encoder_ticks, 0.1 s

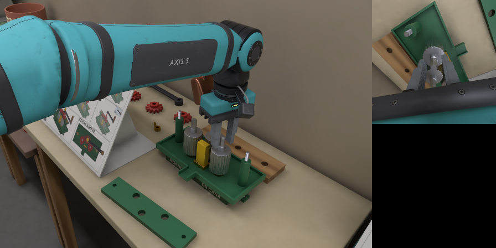R joints -11 -12 114 0 78 -71, 522 88 141, 0 1 -100, -99 14 0, 30. Base. Camera 88 -318 591, 51 64 -57, 80 -60 4
1927,1911,3340,2053,2937,1239,30,0,0,2048

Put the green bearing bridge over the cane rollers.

1926,1910,3329,2052,2949,1239,30,0,0,2048
